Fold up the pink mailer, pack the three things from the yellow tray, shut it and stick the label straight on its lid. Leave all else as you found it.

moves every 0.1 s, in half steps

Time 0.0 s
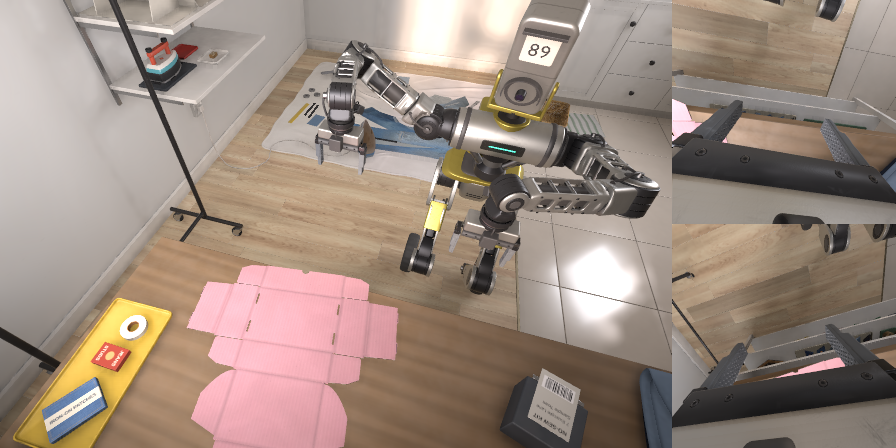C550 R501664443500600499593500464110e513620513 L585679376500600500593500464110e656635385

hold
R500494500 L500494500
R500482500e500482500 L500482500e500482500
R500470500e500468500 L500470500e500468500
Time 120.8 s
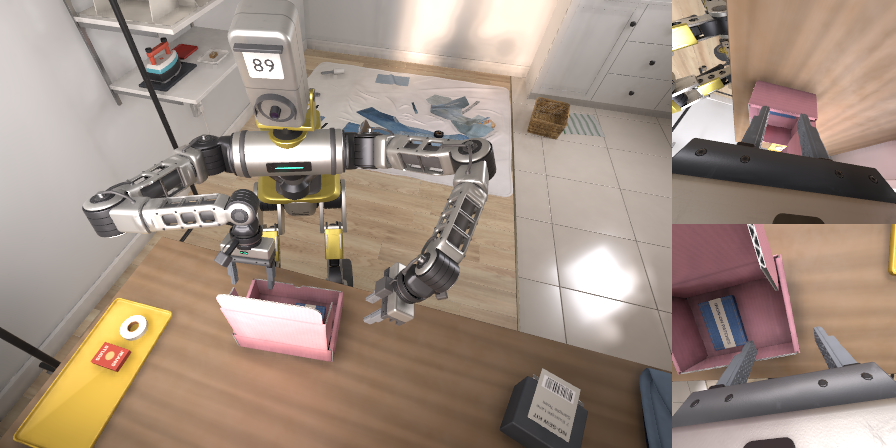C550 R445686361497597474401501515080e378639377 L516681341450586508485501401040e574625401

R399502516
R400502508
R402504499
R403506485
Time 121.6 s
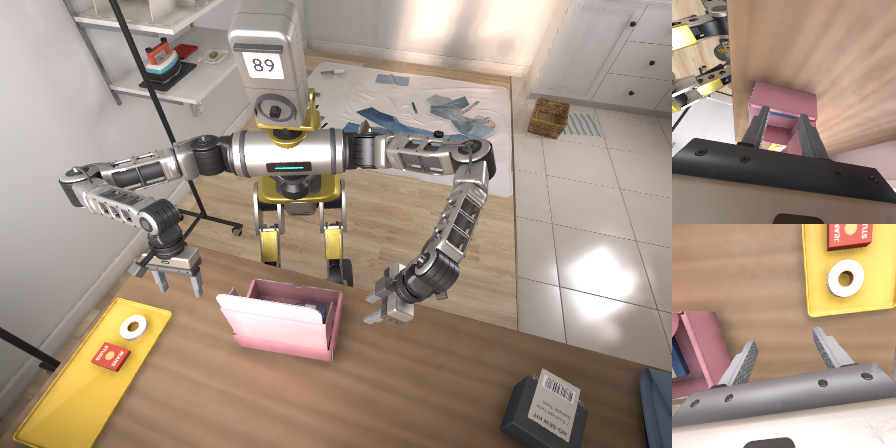C550 R403688355496597474401500515077e346648406 L516681341450586508485500401040e574625401

R405508467
R405508467
R407508467
R413514470
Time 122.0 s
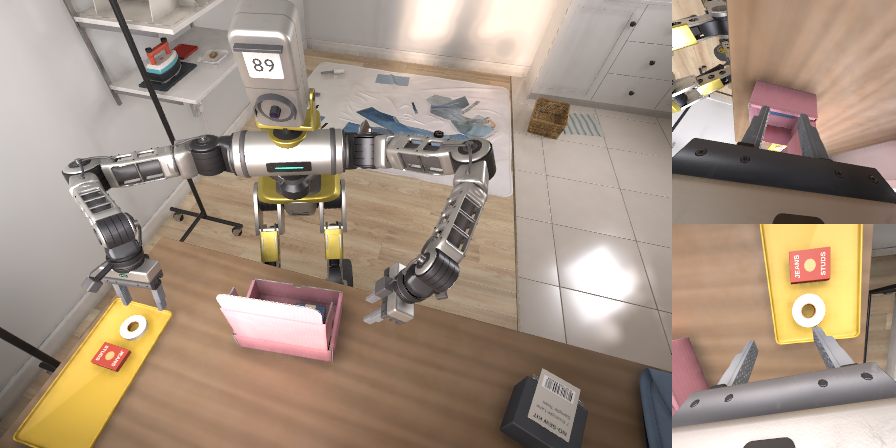C550 R383690348496597475401500515077e341650417 L516681341450586508485500401040e574625401

R425522473
R446532482
R465540488
R485538494
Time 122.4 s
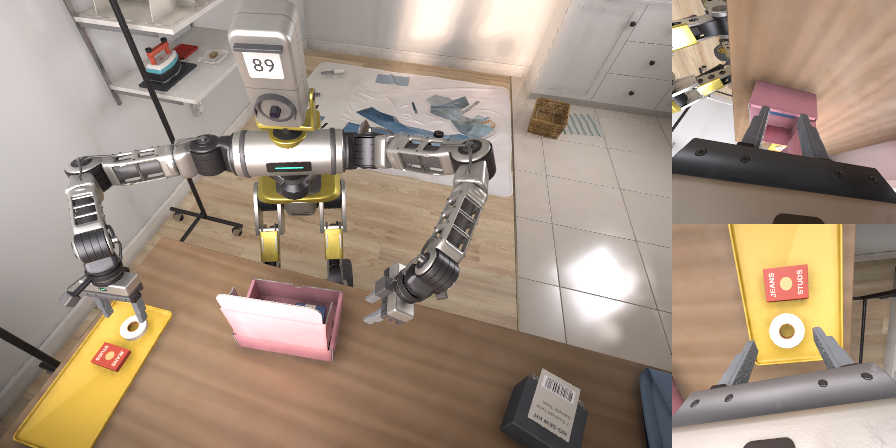C550 R372697344496597475401500515077e340652421 L516681341450586508485500401040e574625401

R496526500
R500512500
R500504500
hold
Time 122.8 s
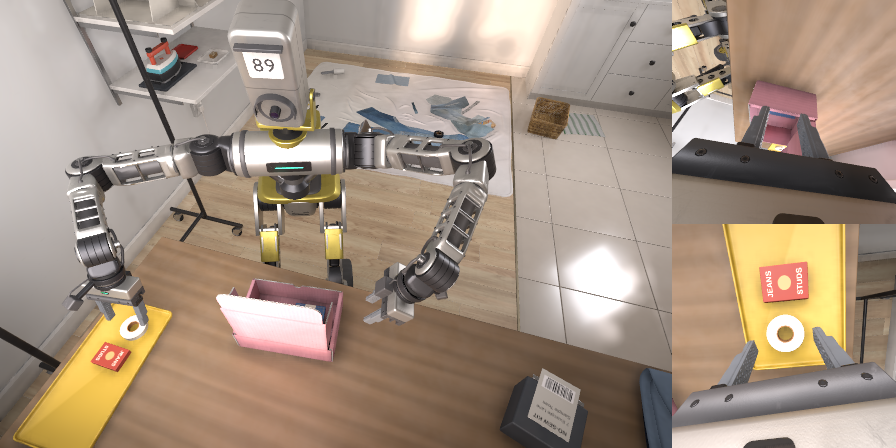C550 R372700344496597474401500515077e339652421 L516681341450586508485500401040e574625401

hold
R500516498
R500532496
R500538496
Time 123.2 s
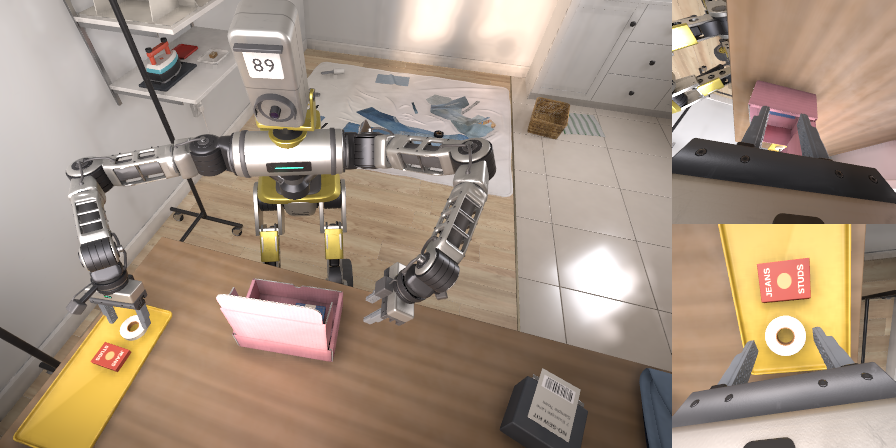C550 R372704343496597474401500515077e340653421 L516681341450586508485501401040e574625401

R498536496500502500500
R498530498
R500520500
R500510500
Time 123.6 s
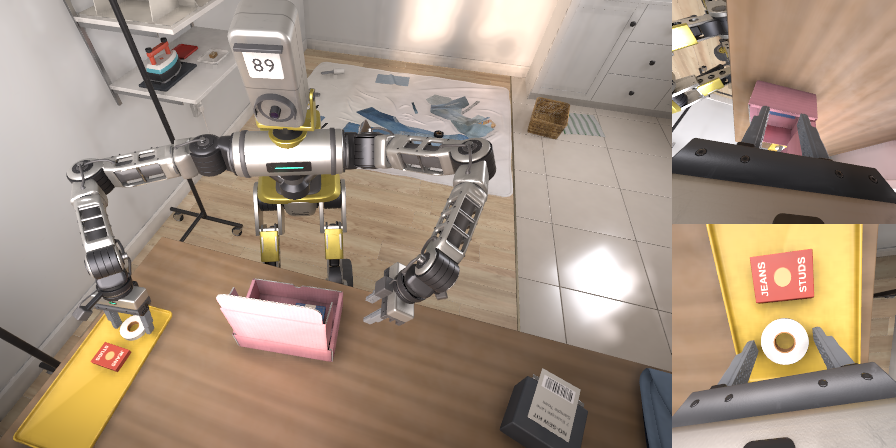C550 R372710343496597475401500516077e340654421 L516681341450586508485500401040e574625401

hold
hold
R500500500500500500460
R500500500500500500460
R500500500500500500460
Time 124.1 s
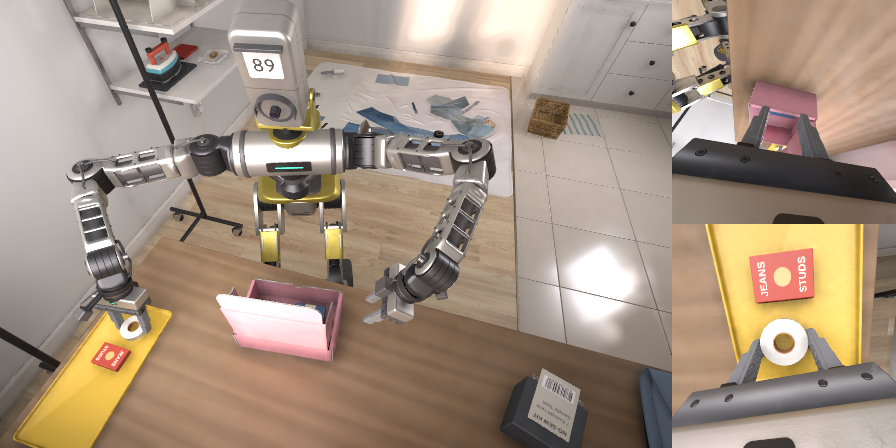C550 R372710343496597474401500516059e340654421 L516681341450586508485500401040e574625401

R500500500500500500490
R500500500500500500490
R500500500500500500490
R500500500500500500490
R500500500500500500490
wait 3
R500486500e498490498
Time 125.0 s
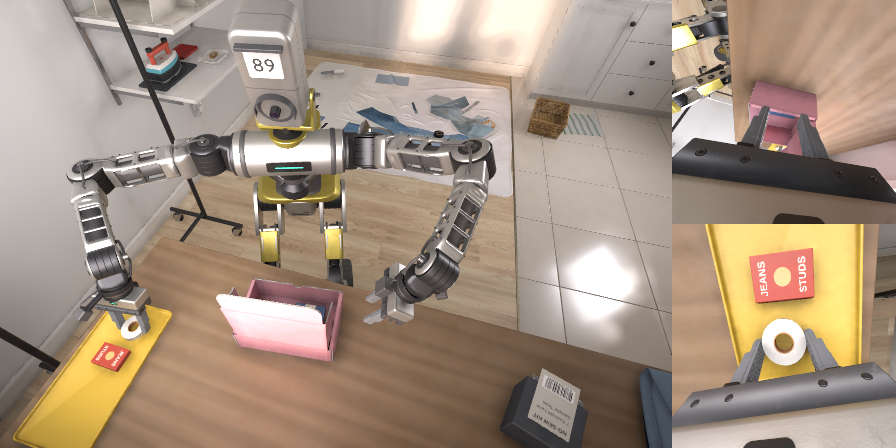C550 R372710343496597475401500516055e340654421 L516681341450586508485500401040e574625401

R502472500
R510454503
R521444509
R542444517500498498500
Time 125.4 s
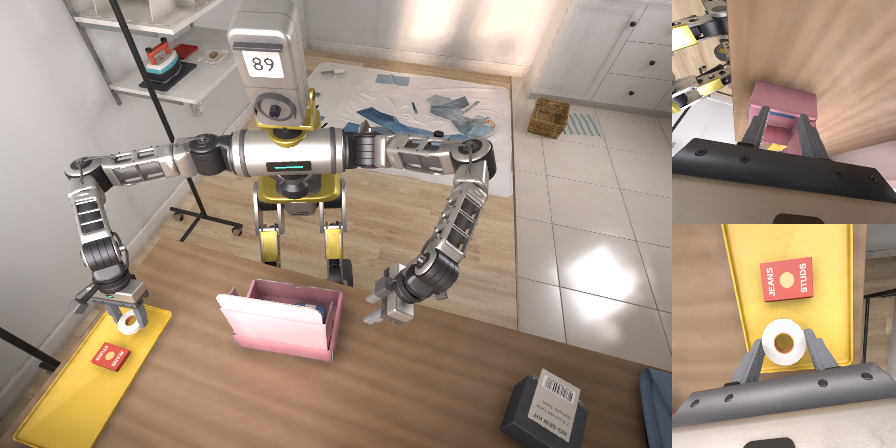C550 R374701344496597474401500516055e340652420 L516681341450586508485501401040e574625401

R563456526
R583468532
R593476535
R596480537e519486456
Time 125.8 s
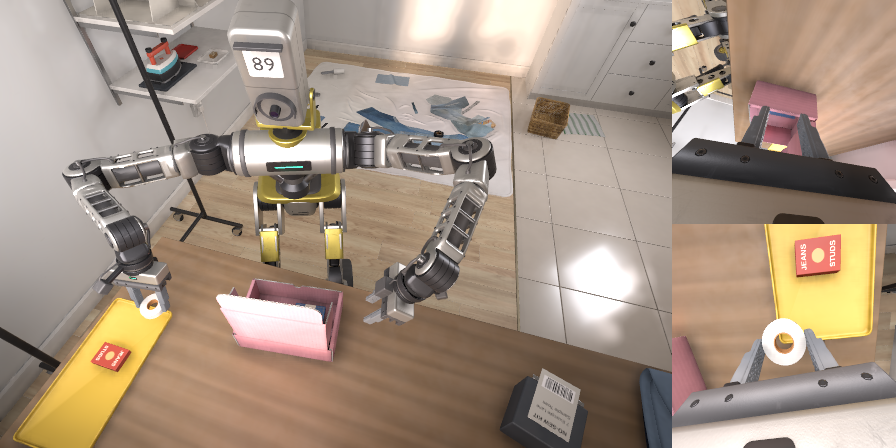C550 R390693350496597474401500516055e342651415 L516681341450586508485501401040e574625401

R596480537e524480448
R596480537
R596480537
R597480533
